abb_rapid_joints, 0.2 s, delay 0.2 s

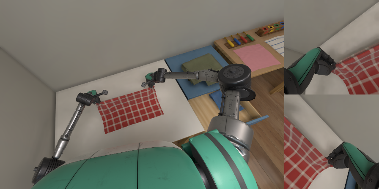R joints 94 49 -120 92 61 -35 51, 548 -213 947, -5 -1 -100, 98 21 -5, 0, tips 14 41 125, 22 52 126, 3 50 126, -13 47 122, -27 49 109. L joints 38 30 -44 93 22 -76 44, 550 153 952, -5 0 -100, -100 -7 5, 0, tips 17 -42 123, 22 -53 126, 3 -48 125, -12 -47 122, -28 -49 109. Torso joints 382. Base. Camera 45 -63 1714, 51 -8 -86, -30 -95 -9
T_ROB_R: MoveAbsJ [93.8,48.7,-120.2,92.5,61.1,-35.3,51.1], vmax, fine, tool0;
T_ROB_R: g_MoveTo 0.0;
T_ROB_R: Set_thumb [14.4,41.2,124.9];
T_ROB_R: Set_index [22.2,52.0,126.1];
T_ROB_R: Set_middle [3.3,50.0,126.1];
T_ROB_R: Set_ring [-12.7,46.9,121.7];
T_ROB_R: Set_little [-27.2,49.1,109.1];
T_ROB_L: MoveAbsJ [37.8,30.3,-43.7,93.2,22.3,-76.2,44.0], vmax, fine, tool0;
T_ROB_L: g_MoveTo 0.0;
T_ROB_L: Set_thumb [16.7,-42.1,123.4];
T_ROB_L: Set_index [21.6,-52.7,126.4];
T_ROB_L: Set_middle [2.9,-47.9,125.3];
T_ROB_L: Set_ring [-12.5,-47.0,122.0];
T_ROB_L: Set_little [-27.9,-49.4,109.2];
Set_torso [382.2];
Set_base [0.0,0.0,0.0];

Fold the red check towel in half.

T_ROB_R: MoveAbsJ [89.8,44.7,-120.7,85.2,58.5,-29.8,52.8], vmax, fine, tool0;
T_ROB_R: Set_thumb [21.3,84.1,99.6];
T_ROB_R: Set_index [18.3,27.6,113.6];
T_ROB_R: Set_middle [4.7,36.1,118.9];
T_ROB_R: Set_ring [-12.7,47.4,121.7];
T_ROB_R: Set_little [-27.0,49.8,109.1];
T_ROB_L: MoveAbsJ [37.6,28.1,-44.8,86.5,18.9,-69.1,44.0], vmax, fine, tool0;
T_ROB_L: Set_thumb [20.6,-78.3,101.6];
T_ROB_L: Set_index [18.4,-26.4,112.7];
T_ROB_L: Set_middle [4.9,-36.5,119.1];
T_ROB_L: Set_little [-27.9,-49.3,109.2];
Set_torso [383.2];
Set_base [0.1,0.1,0.0];
